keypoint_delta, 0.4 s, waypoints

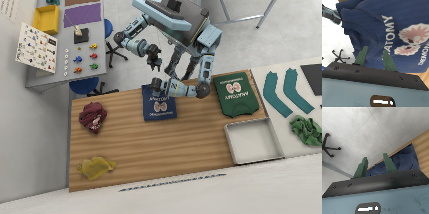R -144 1182 733, 1 99 -16, 95 -6 -30, 44. L -123 1180 527, -4 99 16, -23 14 -96, 44. Base. Camera 1270, -8 94 32, 100 9 0

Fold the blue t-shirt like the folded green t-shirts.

R546505459499497480505500506 L450506500467496534521496505 B500500500
